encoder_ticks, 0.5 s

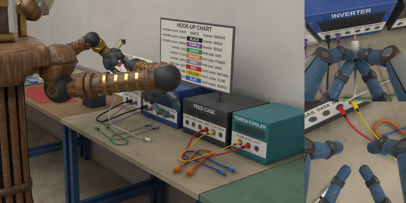R joints 55 99 -89 133 -120 95 61, 651 -263 187, 54 -28 -79, -82 -37 -43, 47, tips 0 -42 179, 42 0 179, 0 24 179, -25 0 179. L joints 46 85 -67 136 -122 96 24, 658 113 306, 71 -13 -70, 35 -79 51, 8, tips 0 19 180, 17 0 180, 4 -8 173, -8 5 173. Torso joints 202. Base. Camera -699 -1925 821, 58 77 -26, 80 -60 1
2672,3170,1032,3565,686,3127,2737,47,0,-42,179,42,0,179,0,24,179,-25,0,179,2574,3015,1286,3590,657,3146,2321,8,0,19,180,17,0,180,4,-8,173,-8,5,173,202,0,0,2048

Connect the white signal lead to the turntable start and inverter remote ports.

2581,3193,1010,3530,728,3168,2845,47,0,-42,179,42,0,179,0,24,178,-25,0,178,2643,2954,1217,3596,599,3131,2303,0,0,16,178,13,0,178,-1,0,167,3,1,166,202,0,0,2048
